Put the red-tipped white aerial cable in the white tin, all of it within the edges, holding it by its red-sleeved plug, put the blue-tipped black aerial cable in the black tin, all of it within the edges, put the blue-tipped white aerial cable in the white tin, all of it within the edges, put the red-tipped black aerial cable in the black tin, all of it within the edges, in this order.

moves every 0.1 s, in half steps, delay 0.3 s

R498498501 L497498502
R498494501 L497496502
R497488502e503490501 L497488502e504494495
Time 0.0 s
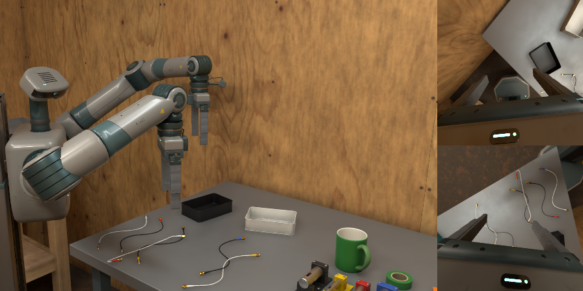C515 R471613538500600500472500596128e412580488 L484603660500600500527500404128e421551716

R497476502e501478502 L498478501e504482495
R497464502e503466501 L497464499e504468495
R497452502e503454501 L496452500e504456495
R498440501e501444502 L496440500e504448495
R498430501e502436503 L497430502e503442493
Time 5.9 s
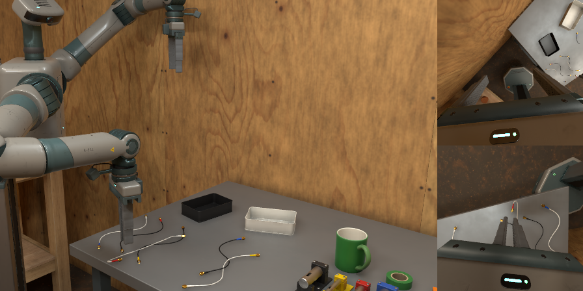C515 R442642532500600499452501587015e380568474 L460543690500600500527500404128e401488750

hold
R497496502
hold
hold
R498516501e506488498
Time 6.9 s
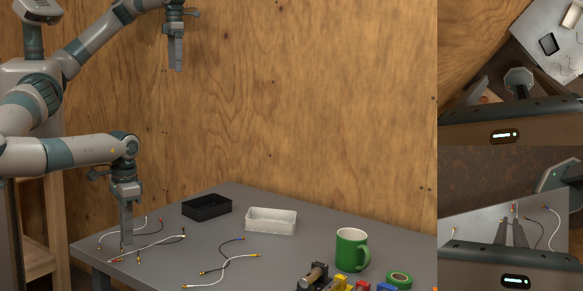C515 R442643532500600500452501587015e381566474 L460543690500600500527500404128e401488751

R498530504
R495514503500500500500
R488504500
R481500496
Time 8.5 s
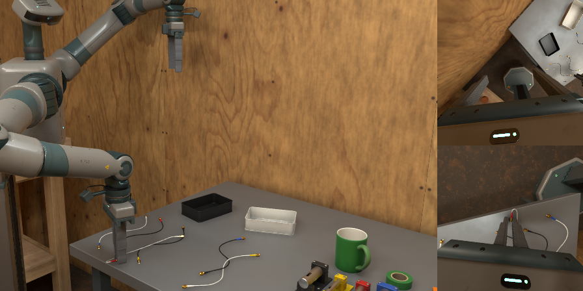C515 R438656530500600500451500587008e381561474 L460543690500600500527500404128e401488751

hold
R502488503
R505476508500498500500
R513458513500496500500
R517444520500494500500
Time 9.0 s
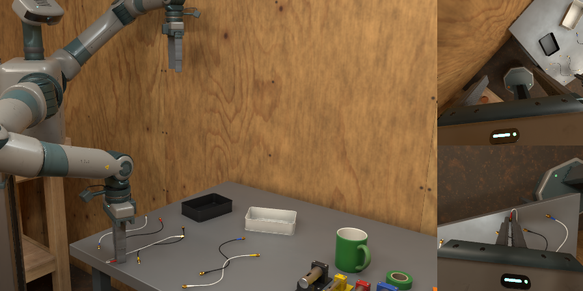C515 R438656530500600500451500587008e381561474 L460543690500600500527500404128e401488751

R526426526500494500500
R532412532500492500500e535498503
R541394538500490500500e552496507
R549384542499488498500e566490510
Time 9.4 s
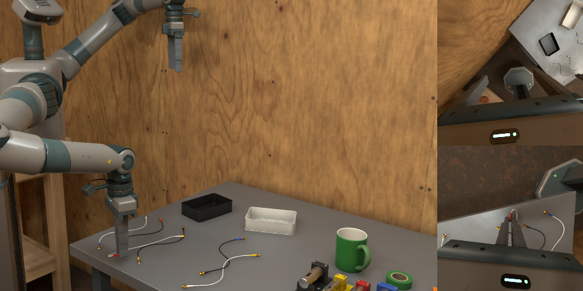C515 R440651532500600500450500586008e382560474 L460543690500600500527500404128e401488751

R556376547499486498500e584480515
R563376550499484498500
R570380553499484498500
R575386554498482497500
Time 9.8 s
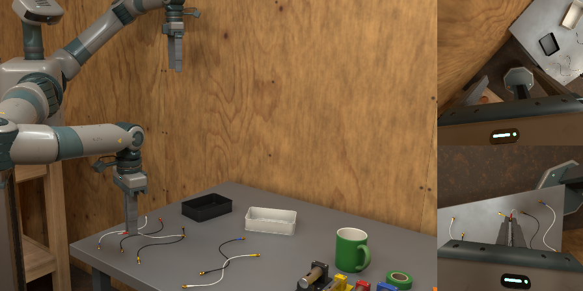C515 R446636537500600500445500584008e388560475 L460543690500600500527500404128e401488751

R581390555500480496500
R586396556498478494500
R593402559498478494500
R597408561497476492500
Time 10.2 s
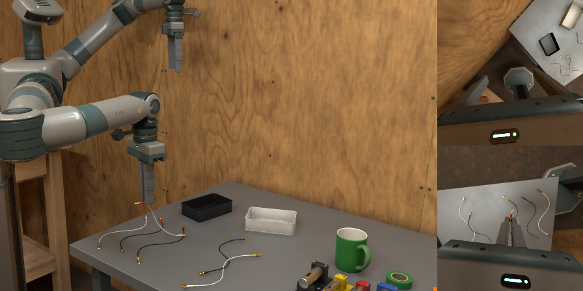C515 R455619544501600500439501579008e403555478 L460543690500600500527500404128e401488751

R603414560497476492500e599440562
R606420560496474491500e597440569
R612428559495472492500e590440570
R614434559495470492500
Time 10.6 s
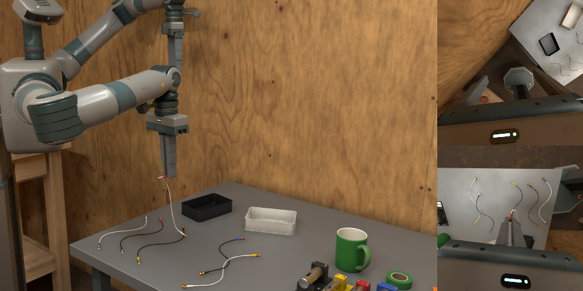C515 R471601554504600499429504570008e420547486 L460543690500600500527500404128e401488751

R621444558495468492500
R624452556495468492500
R627464554495466492500
R632472553495464492500e576474589
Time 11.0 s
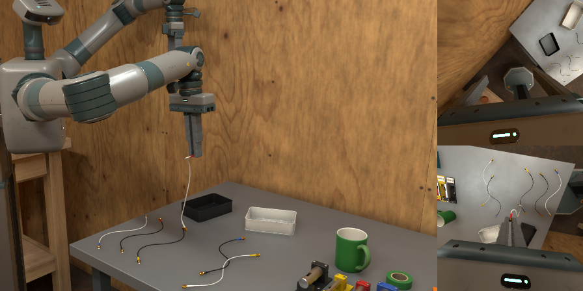C515 R489590563508600498419508559008e435537497 L460543690500600500527500404128e401488751

R633482552495464492500e575478594
R635488551493462490500e569478596
R636492548492462491500
R637496547492462491500
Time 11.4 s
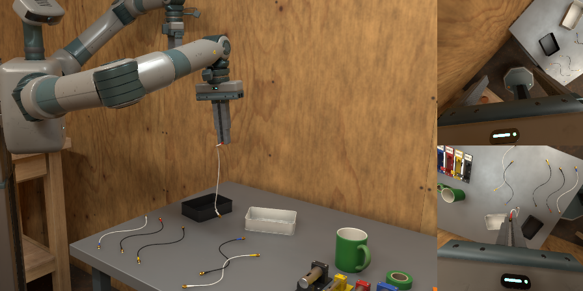C515 R510583572511599497410511543008e448532510 L460543690500600500527500404128e401488751

R637498547492462491500
R637500547492462491500
R628502544492464491500
R616500539490468492500e552504633
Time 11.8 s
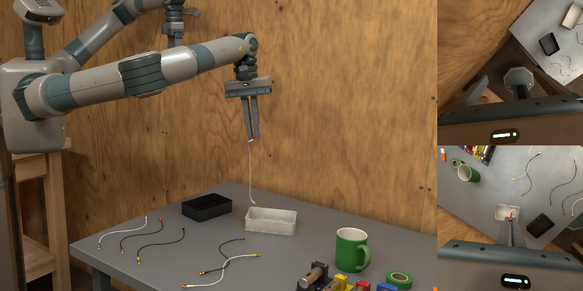C515 R529582579514599497404515525008e459529526 L460543690500600500527500404128e400488751

R597500533491474494500e540504624
R581498526493478493500e533504614
R562500519494482494500
R546500513495486496500
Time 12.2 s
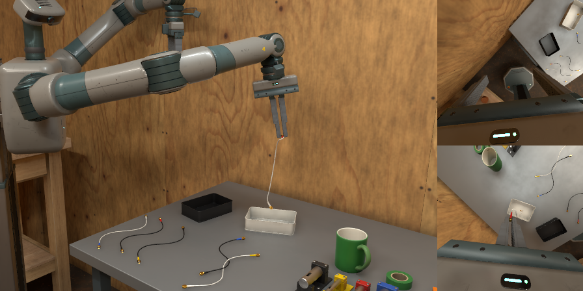C515 R553582587518598496402518502008e468529546 L460543690500600500527500404128e400488751

R527500509
hold
hold
hold
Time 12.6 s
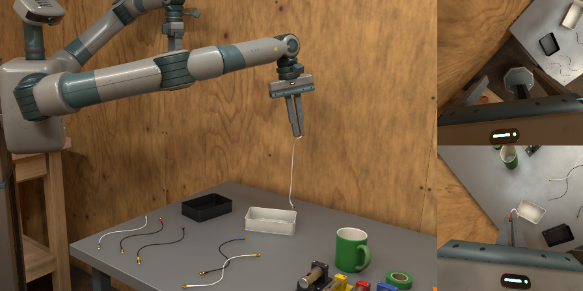C515 R565582591520598495402520491008e472530562 L460543690500600500527500404128e400488751

hold
hold
hold
hold
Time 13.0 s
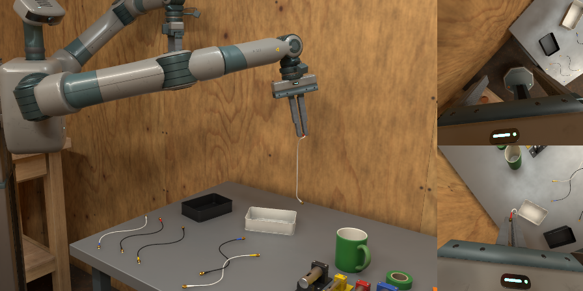C515 R566582592521598495403521489008e473530565 L460543690500600500527500404128e400488751

R493498500
hold
hold
hold
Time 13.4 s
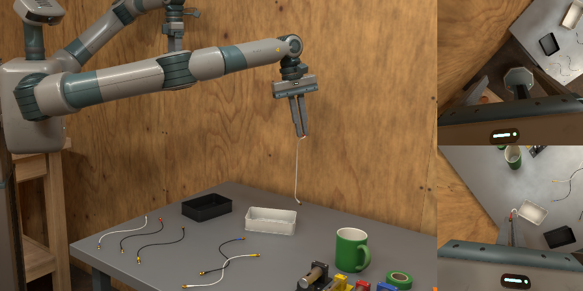C515 R567582592521598495403521489008e473530565 L460543690500600500527500404128e400488751

hold
hold
hold
hold
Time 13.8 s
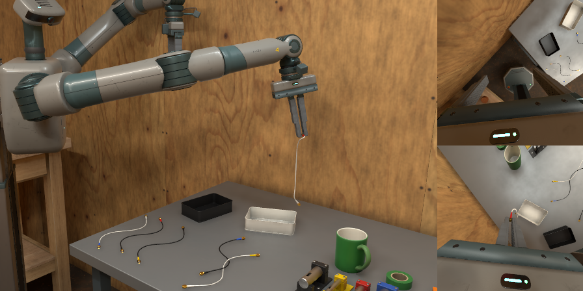C515 R566582592521598495403521489008e473530564 L460543690500600500527500404128e400488751

hold
R492498498
R487498499499500503500
R484498498500500504500
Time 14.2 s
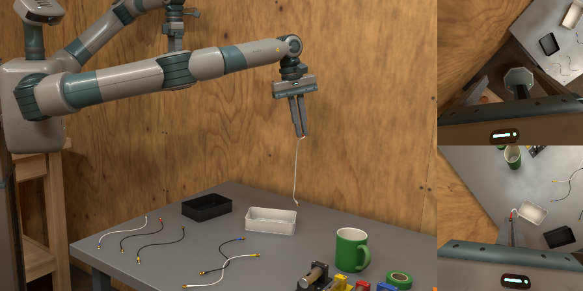C515 R566582592521598495403521489008e473530564 L460543690500600500527500404128e400488751

R483498499
R484500498500500504500
R484500498499500506500
R484500498500500507500
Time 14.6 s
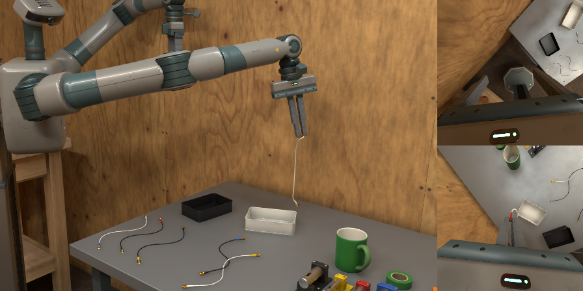C515 R565582591520598495403520489008e473530564 L460543690500600500527500404128e400488751

R483500499
R486498500500500504500
R490498499
hold
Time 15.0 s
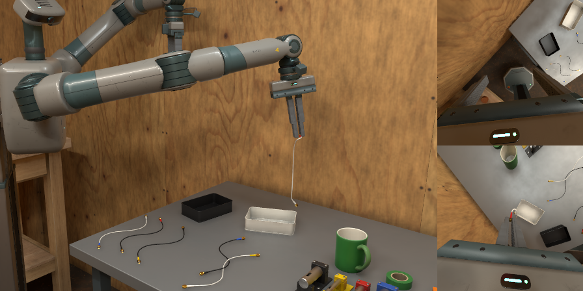C515 R563582591517598495402517489008e473530564 L460543690500600500527500404128e400488751

hold
hold
hold
hold
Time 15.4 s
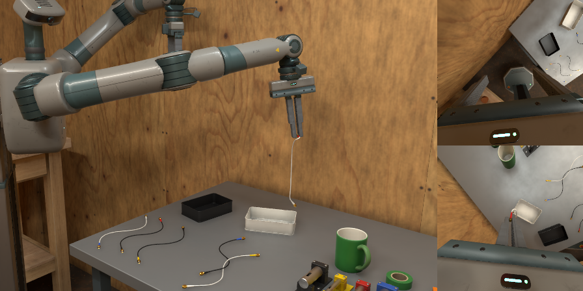C515 R562583591515599495402515489008e473530564 L460543690500600500527500404128e400488751

hold
hold
hold
hold
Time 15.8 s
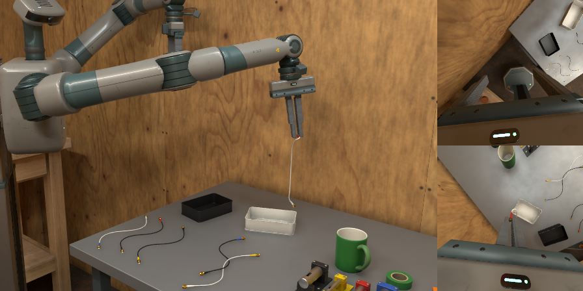C515 R562583591515599495402515489008e473530564 L460543690500600500527500404128e400488751

hold
hold
hold
hold
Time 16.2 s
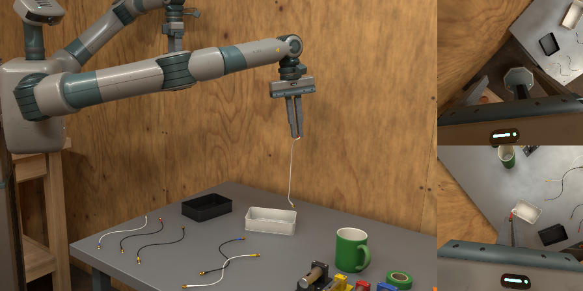C515 R562583591515599495402515489008e473530564 L460543690500600500527500404128e400488751

hold
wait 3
R482498498505498504500
R468498495512498507500
R459500491515496509500
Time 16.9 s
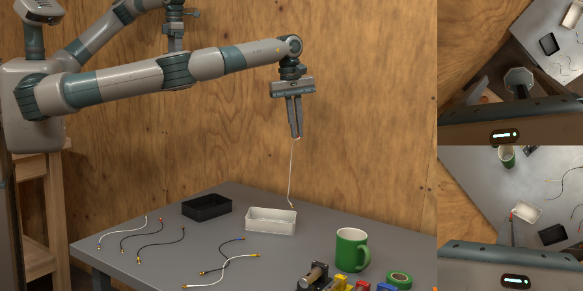C515 R562583591515599495402515489008e473530564 L460543690500600500527500404128e400488751

R459502491515496509500
R465502494513496509500
R473506496509498506500
R483516499
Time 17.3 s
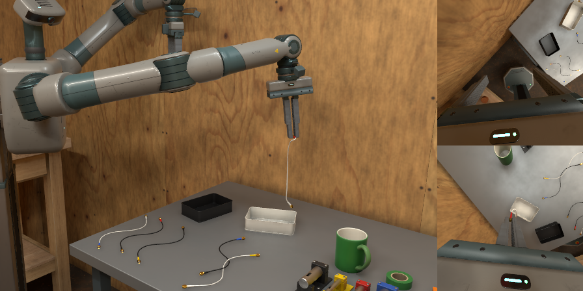C515 R558583590512599501401512488008e472531559 L460543690500600500527500404128e400488751

R489530502
R494550502e503524493
R496566500
R494576499503500501500
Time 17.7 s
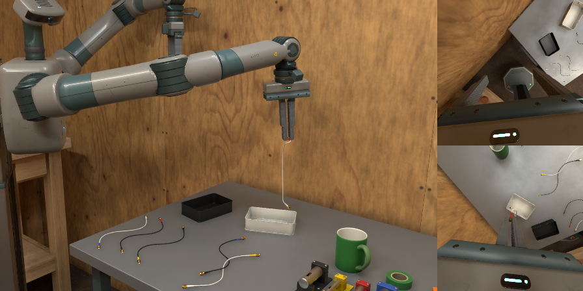C515 R555585589509599506401509488008e471532553 L460543690500600500527500404128e400488751

R491580501503498501500
R482580502507494503500
R476580504508490502500
R475578502509488503500
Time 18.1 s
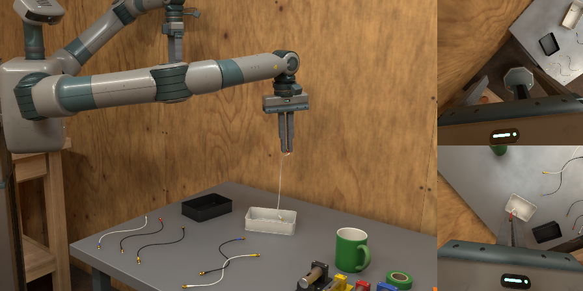C515 R555595589508599506401509488008e471537550 L460543690500600500527500404128e400488751

R481576500507486503500e500540488
R493570493504484502500
R503566486500482500500
R510562482497480499500
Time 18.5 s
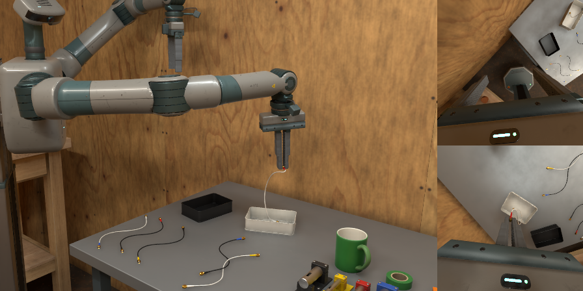C515 R552609589506599510402508483008e470544545 L460543690500600500527500404128e400488751

R511564481496480498500
R505572490495480496500
R499580498494480494500
R489588509491480494500
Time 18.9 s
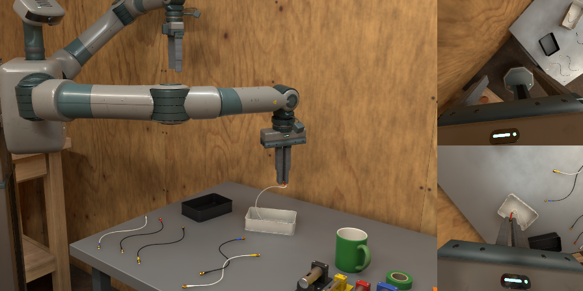C515 R552620587504599511404507473008e471550545 L460543690500600500527500404128e400488751

R488592515492482491500
R485590514492484491500e500538504
R485584510495486492500
R486572504497486492500
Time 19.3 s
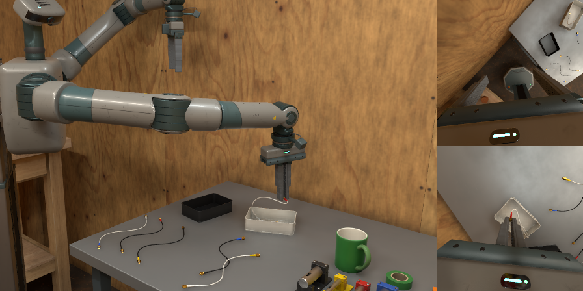C515 R553633587506600508408508463008e471556546 L460543690500600500527500404128e400488751

R484564501503488493500
R484554498506490494500
R484546498507492496500
R489530498505494497500
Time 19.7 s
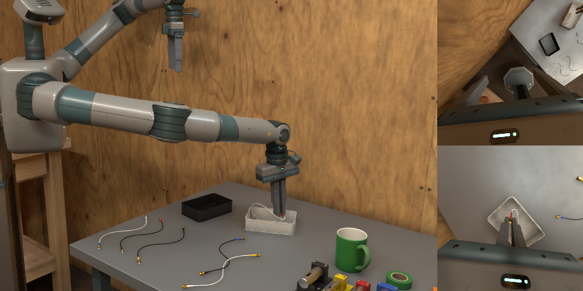C515 R551645588509599506411511456008e470562545 L460543690500600500527500404128e400488751

hold
hold
hold
hold
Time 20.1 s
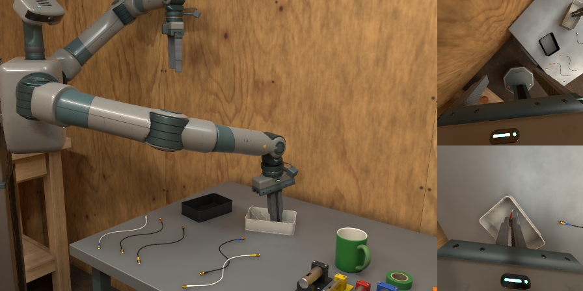C515 R549654588512599509414515451008e469567541 L460543690500600500527500404128e400488751

hold
R473492506499490491500
R452486510496480483500
R434480512495474477500
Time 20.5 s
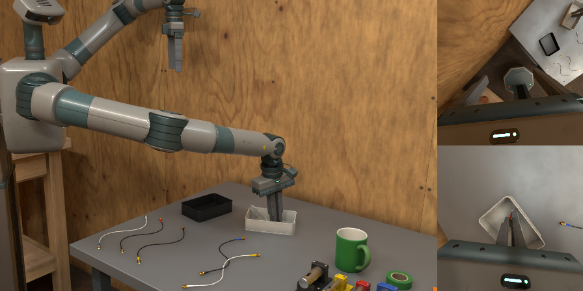C515 R549654587512599510414515451008e468567540 L460543690500600500527500404128e400488751

R432478513495474477500
R443482511498478482500e474482448
R457486511499484487500e485486469
R474492507e493490485
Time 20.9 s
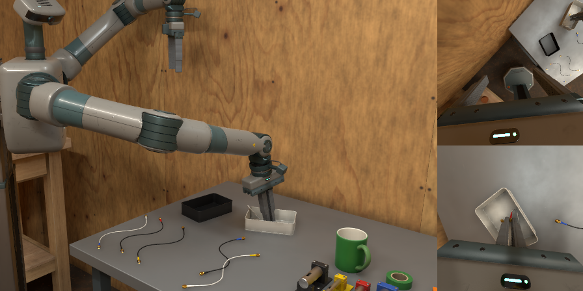C515 R543653589520598509421521443008e465565533 L460543690500600500527500404128e401488751

Re497500495
hold
hold
hold
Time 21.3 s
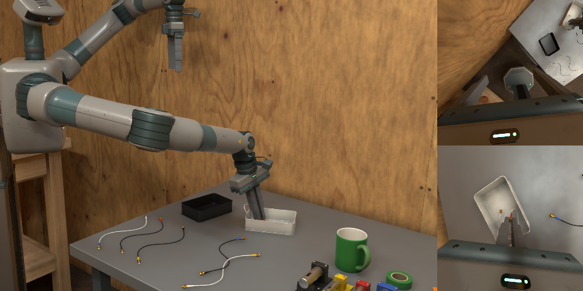C515 R536651590526596510428526436008e461563525 L460543690500600500527500404128e400488751

hold
hold
R498496501
R501496502
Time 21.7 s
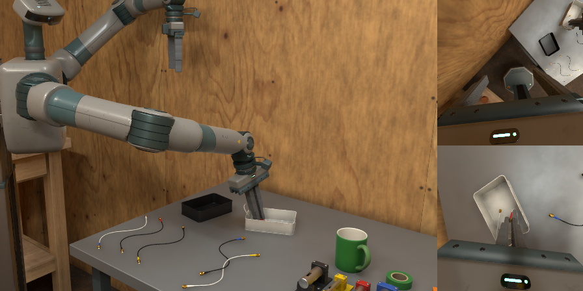C515 R536651590526596510428526436008e461563524 L460543690500600500527500404128e401488751

hold
hold
hold
hold
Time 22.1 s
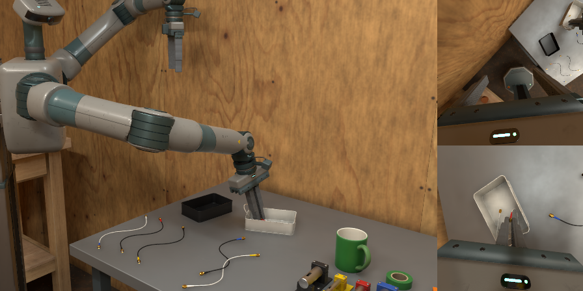C515 R536651590526596510428526436008e461563524 L460543690500600500527500404128e401488751

R506496501496490498500
R514494500495482496500
R522494500494476494500
R526494500494474494500
R526496500494472494500
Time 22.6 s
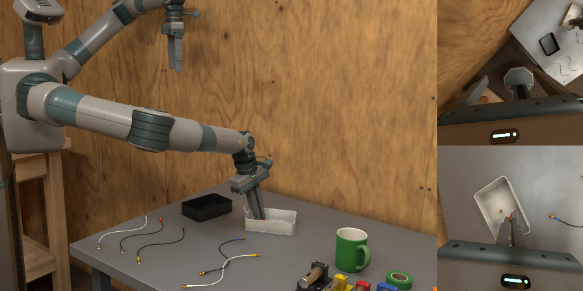C515 R537651590526596510430526434008e461563525 L460543690500600500527500404128e401488751

R527496497494472494500
R527498497495472496500
R527500494496472498500
R527502494499470498500
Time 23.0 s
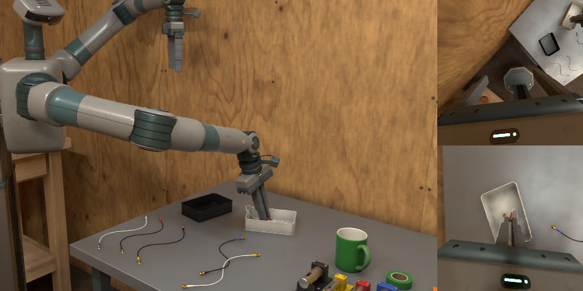C515 R541650590527596511439526425008e462563526 L460543690500600500527500404128e401488751

R527506494500470500500
R529510493502470499500
R526512493503472501500
R518508495503478501500
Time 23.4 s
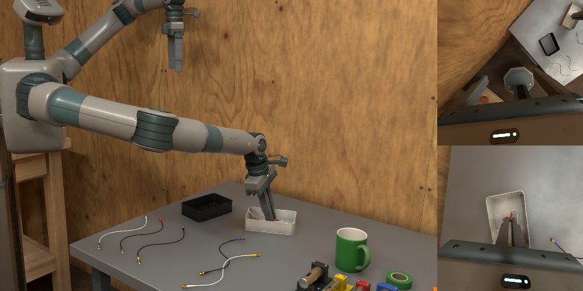C515 R546651589526596513454525415008e463564528 L460543690500600500527500404128e400488751

hold
hold
hold
hold
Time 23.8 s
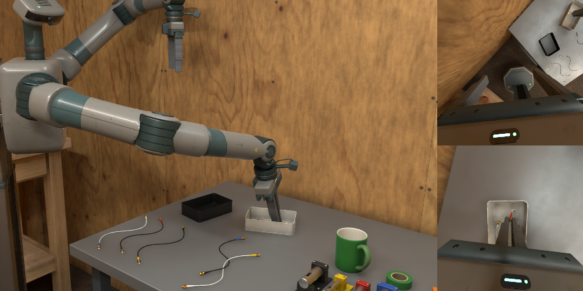C515 R550653588523596518466525410008e464566531 L460543690500600500527500404128e400488751

hold
hold
hold
hold
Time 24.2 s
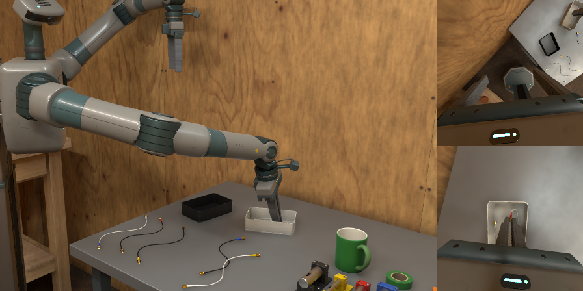C515 R550653588523595519468526409008e464567531 L460543690500600500527500404128e400488751

R498498501500500500510
hold
R497496502
R496468500
